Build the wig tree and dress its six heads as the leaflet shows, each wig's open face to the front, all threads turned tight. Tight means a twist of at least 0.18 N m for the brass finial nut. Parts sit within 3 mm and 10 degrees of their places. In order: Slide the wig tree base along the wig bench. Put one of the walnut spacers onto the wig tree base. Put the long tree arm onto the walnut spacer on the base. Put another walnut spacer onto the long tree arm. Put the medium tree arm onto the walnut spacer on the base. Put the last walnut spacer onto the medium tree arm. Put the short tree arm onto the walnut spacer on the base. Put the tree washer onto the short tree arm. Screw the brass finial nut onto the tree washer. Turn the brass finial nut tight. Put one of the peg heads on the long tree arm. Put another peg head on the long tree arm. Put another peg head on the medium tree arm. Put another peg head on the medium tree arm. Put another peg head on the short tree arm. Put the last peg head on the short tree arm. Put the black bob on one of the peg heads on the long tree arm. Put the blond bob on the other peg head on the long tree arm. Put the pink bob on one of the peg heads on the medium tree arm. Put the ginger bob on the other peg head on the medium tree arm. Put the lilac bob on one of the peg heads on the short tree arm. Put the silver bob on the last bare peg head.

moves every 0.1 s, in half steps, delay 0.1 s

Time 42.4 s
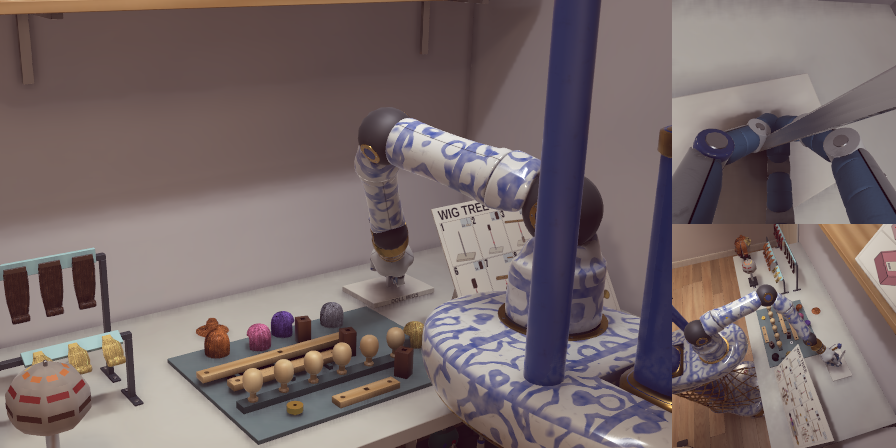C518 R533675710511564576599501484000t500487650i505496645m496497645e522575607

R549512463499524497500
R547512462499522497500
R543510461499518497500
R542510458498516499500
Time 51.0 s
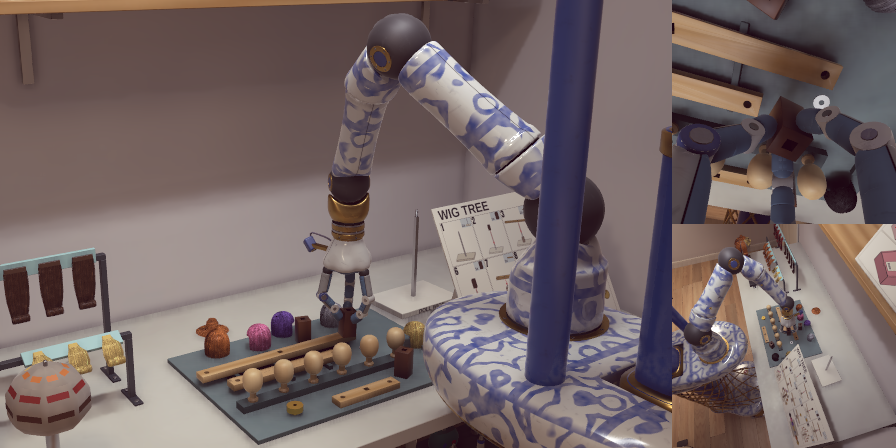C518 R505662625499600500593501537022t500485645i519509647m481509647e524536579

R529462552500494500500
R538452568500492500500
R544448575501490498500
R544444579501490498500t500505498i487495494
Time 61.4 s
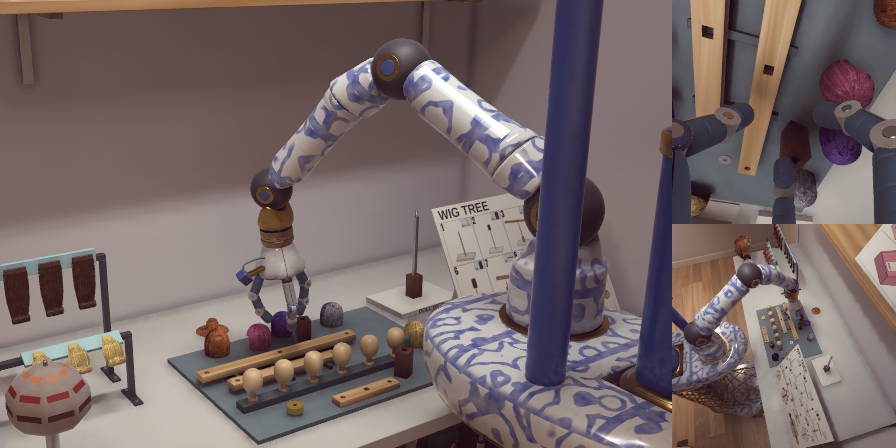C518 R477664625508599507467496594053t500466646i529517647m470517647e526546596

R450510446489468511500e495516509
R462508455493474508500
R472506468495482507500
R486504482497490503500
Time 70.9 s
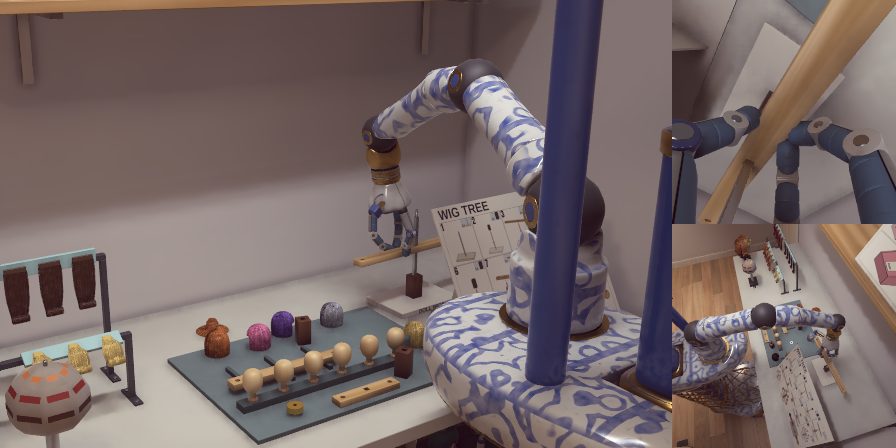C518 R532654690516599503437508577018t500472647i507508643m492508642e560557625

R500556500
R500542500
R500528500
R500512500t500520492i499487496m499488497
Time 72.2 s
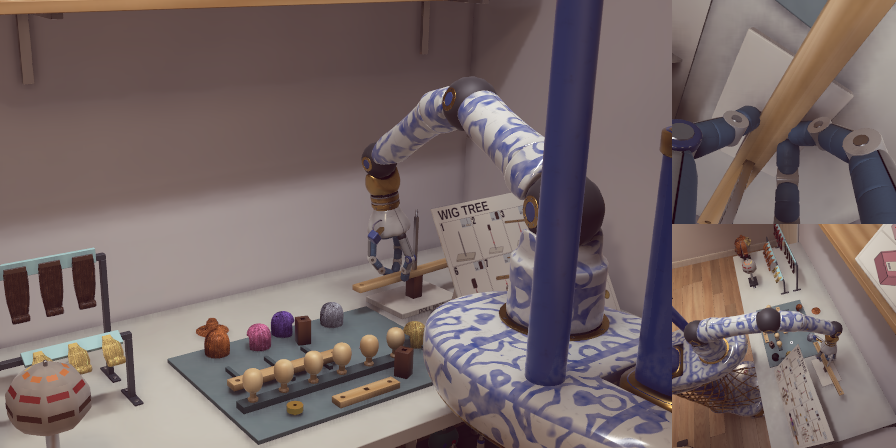C518 R532666690516599503438507578018t500472647i508508643m492508642e559565627

Rt500498500i502500500m499500500
Rt500498500m498501500
Rt500498499i503501500m497501500
Rt500495500i509504501m491504502
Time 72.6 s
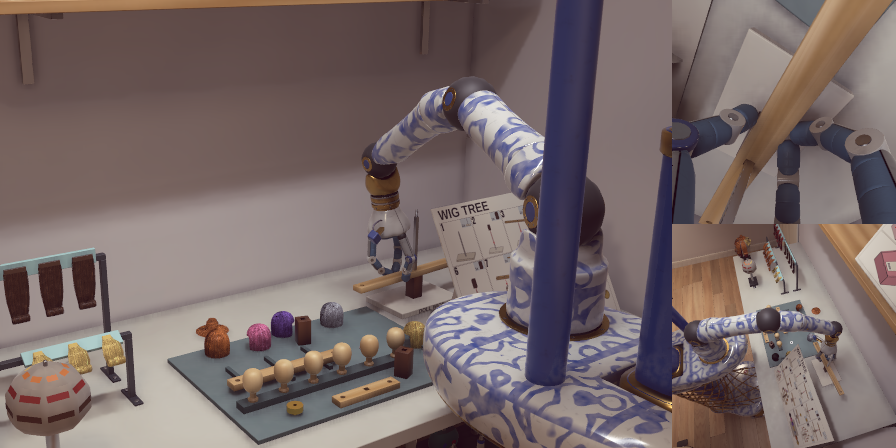C518 R532666690516599503438507579022t500469647i508509643m492509642e559565627

Rt500492500i517507503m484507504
Rt500495500i517507503m484506504
Rt500499500i513505502m487505503
Rt500503500
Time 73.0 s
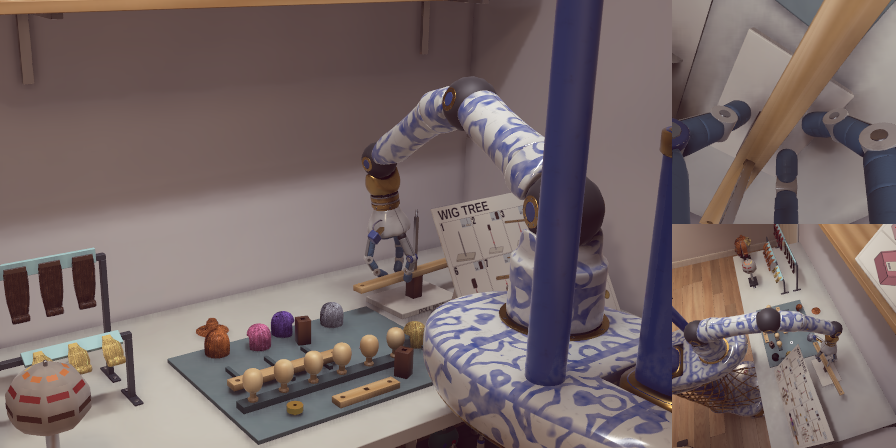C518 R532666690516599503439507579044t500462647i522515645m479515645e559565627

Rt500504500m496501501
hold
Ri501500500
hold
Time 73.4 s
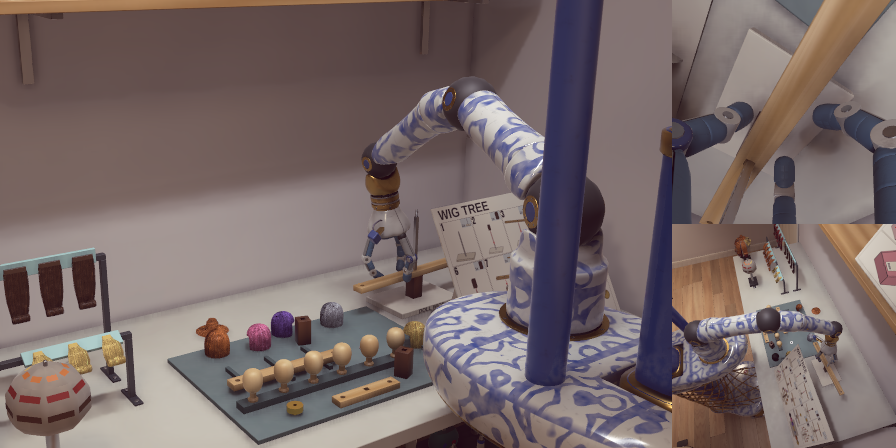C518 R532666690516599503439507579051t500466647i529517646m471517647e559565627

R498500499
R488500491499500504500
R479498483500500506500
R476498480499500508500
R474498477499500508500
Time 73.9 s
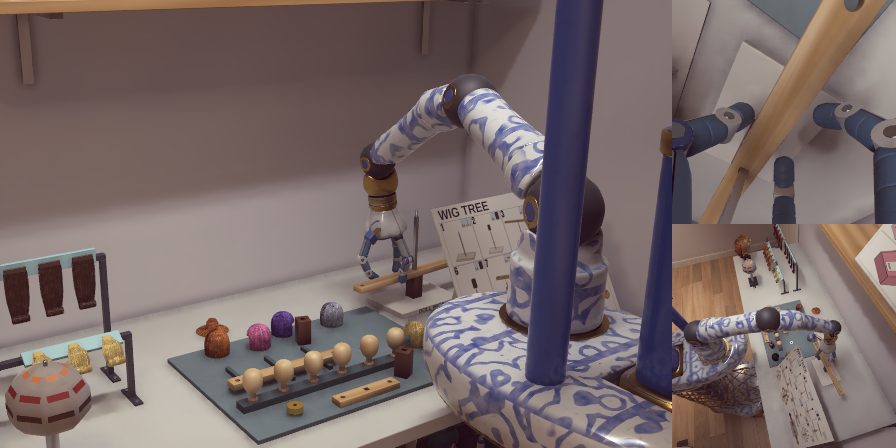C518 R529666688513599503438506579051t500466647i529517646m471517647e559564627

R474500477499500508500
R473500477499500508500
R473500477499500508500
R474498477498500510500e510488497
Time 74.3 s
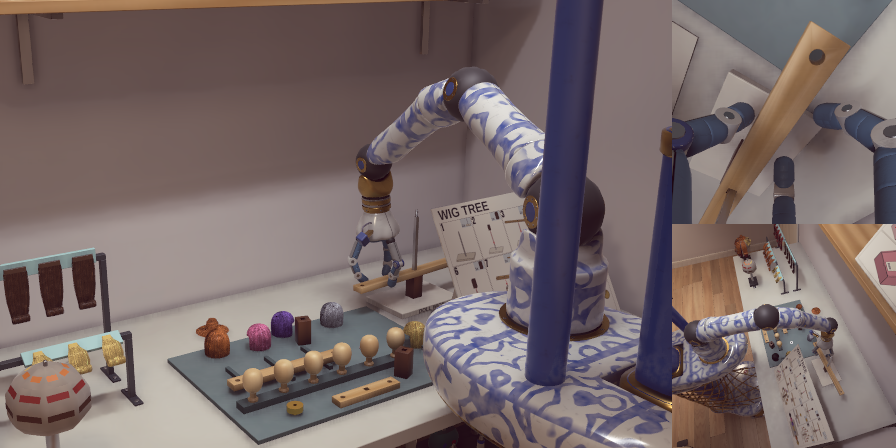C518 R523666683507600502438503579051t500466647i529517646m471517647e558561625

R474498479498500510500e511492500
R477500481499500508500
R481500488
R488500498501500503500
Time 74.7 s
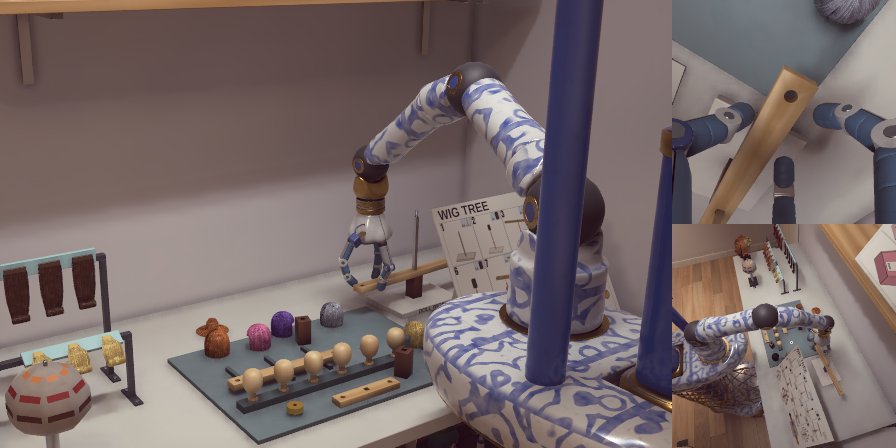C518 R518666679501600501438500578051t500466647i529517646m471517647e560559625

hold
hold
hold
R499498502
hold
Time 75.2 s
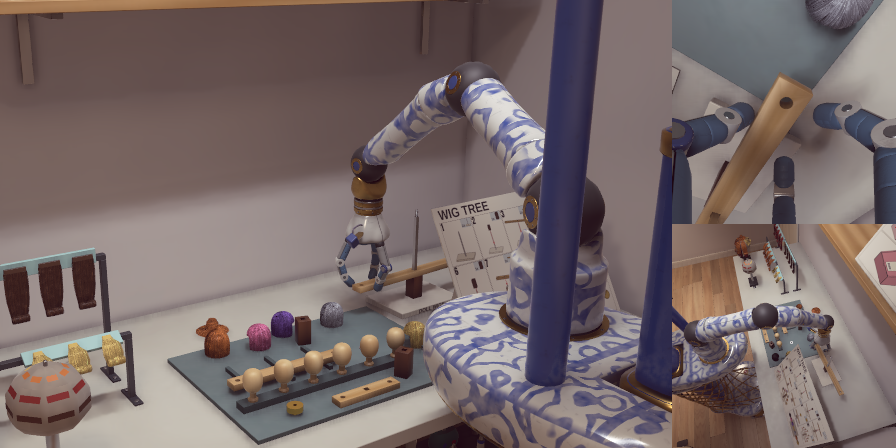C518 R517666678500600502438499578051t500466647i529517646m471517647e559559625

hold
R500500500
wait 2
R504484495
R505468487t500503500i498499501m503498500
R494454476499502502500t500505500i497498501
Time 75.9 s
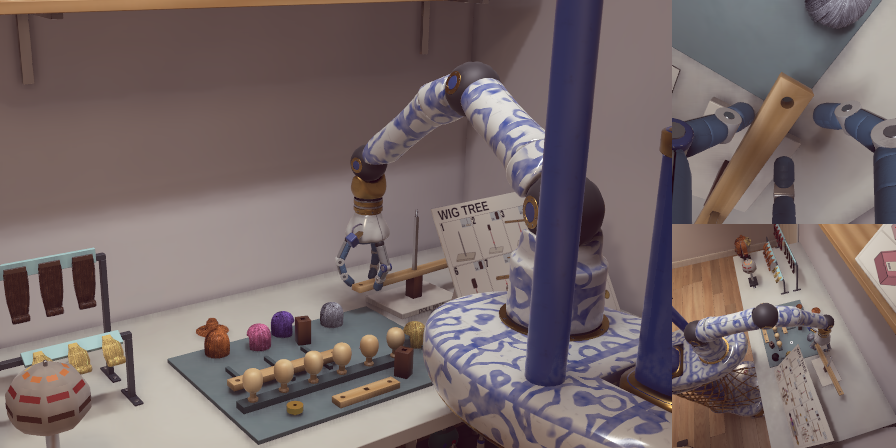C518 R517666679500600502438499578051t500466647i529517646m471517647e559558624

R478454468499506502500i496498500m503498500
R457476449498512499500t500505499i495497498m506497498
R441498430498518499500t500501500i499499500m501500500
R433510418500520500500
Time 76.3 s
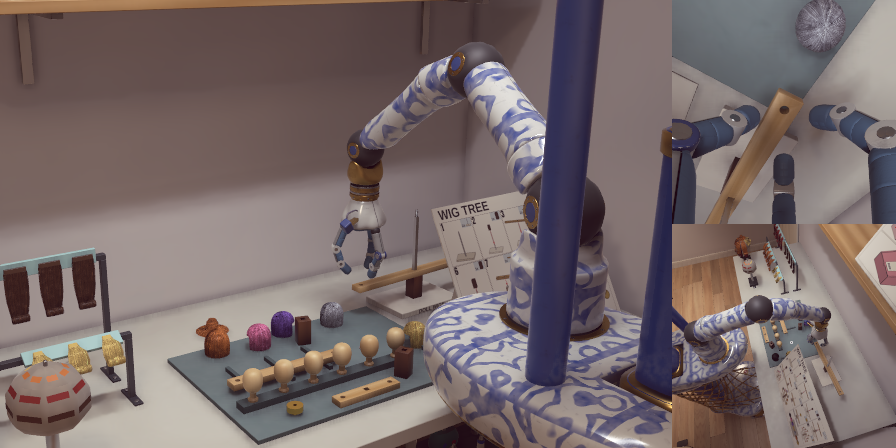C518 R514657673499600502441498580044t500471647i526515647m474515647e558549620

R433512418500520500500i501500501
R435514419498520499500
R436514422498520499500
R439512425500518500500e459498473
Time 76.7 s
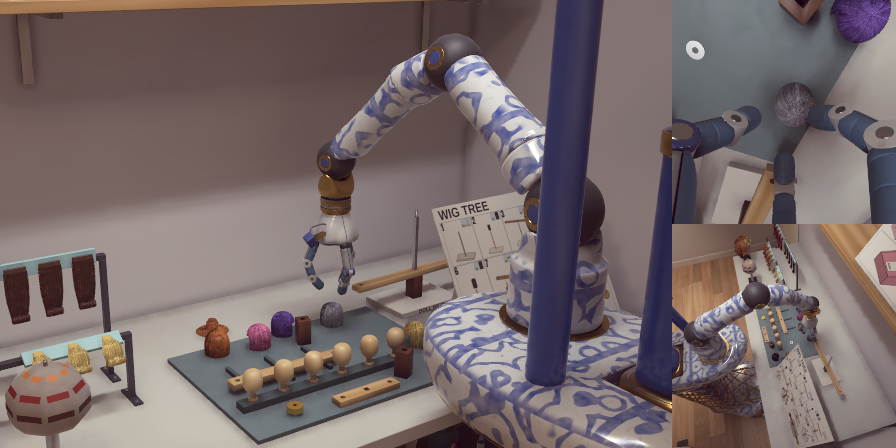C518 R498660654500600501454499589042t500471647i525515647m475515647e547546613

R446510434500516500500e464498476
R459508450499512502500
R471504465499508502500
R486502482
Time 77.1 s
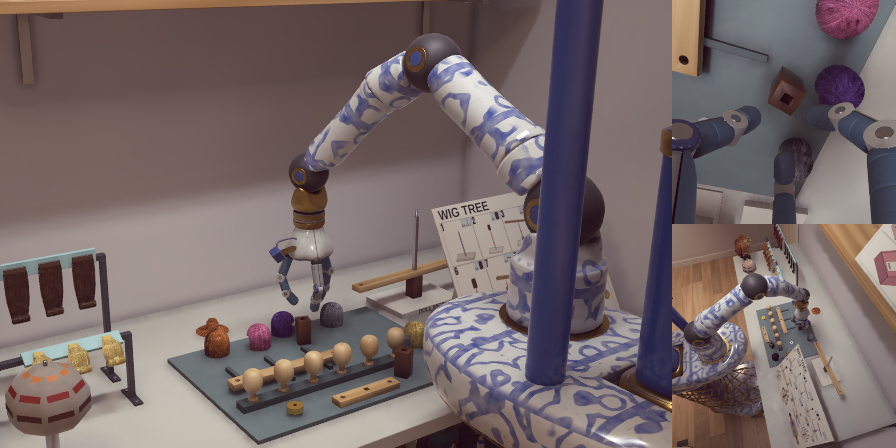C518 R487662640500600501465499594042t500471647i525514647m475515647e539545607

hold
hold
hold
hold
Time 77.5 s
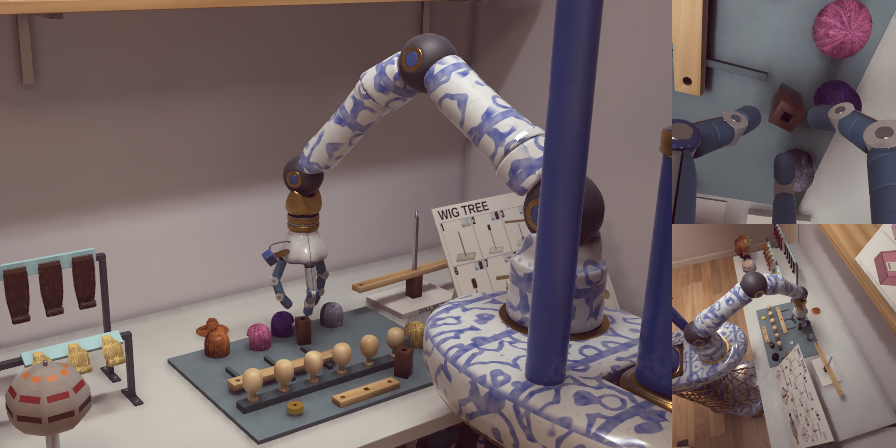C518 R485662637499600501467499594042t500471647i525514647m475515647e537545606

R500518500
R500534500
R500540500501500498500
R501534498
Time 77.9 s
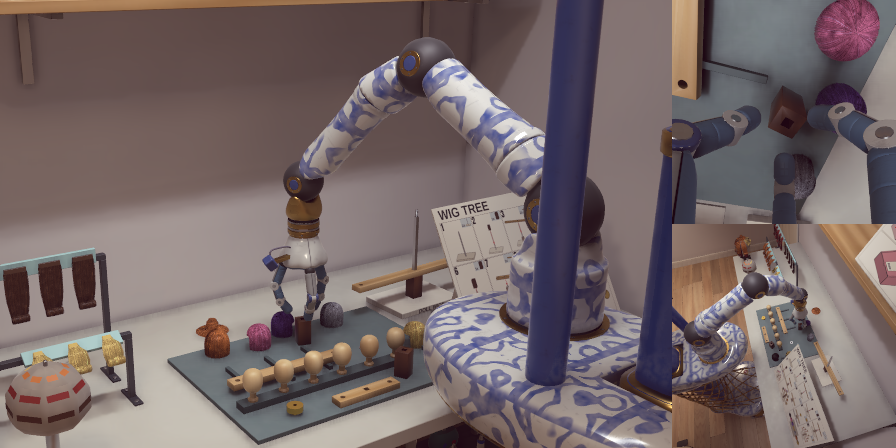C518 R485666637500600501467499594042t500471647i525514647m475515647e536548607

R499520497
R500506500
hold
Rt500503500i497499500m502498500
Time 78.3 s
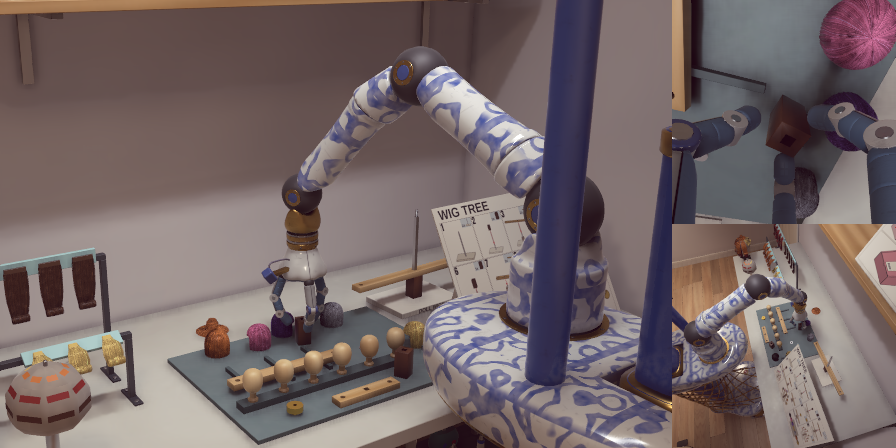C518 R485671637500600501467499594042t500471647i525514647m475515647e534551608

Rt500505500i495497500m504497500
Rt500505500
Rt500505500i495497500m504498500
Rt500505500i495497500m504498500
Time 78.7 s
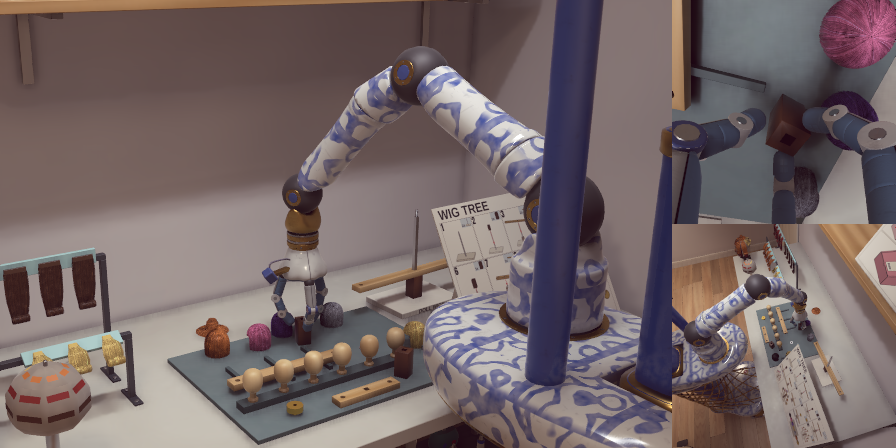C518 R485671637500600501467499594034t500476647i522513647m478513647e535551608

Rt500505500i495497500m504498500
Rt500505500i499500500m501500500
Rt500505500
Rt500505500i500501499m500501499
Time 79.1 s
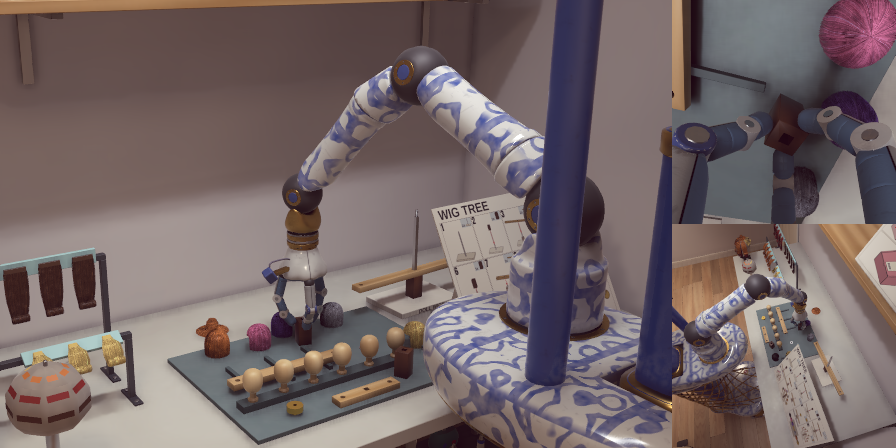C518 R485670637500600501467499594027t500482647i519510647m480511647e535551608

Rt500501500i497499499m503499499
Rt500503498i492495497m507496497
R500500500t500505497i488493495m512493495
R500496500t500507496i487493494m513493494
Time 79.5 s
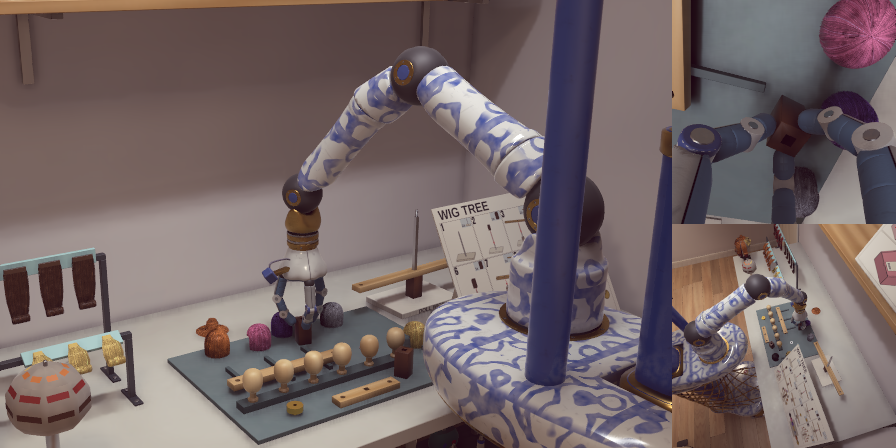C518 R485671637500600501467499594024t500484646i518510647m480511647e535551608

R500478500
R500460500i487495495m512495495
R500454500
R500458500
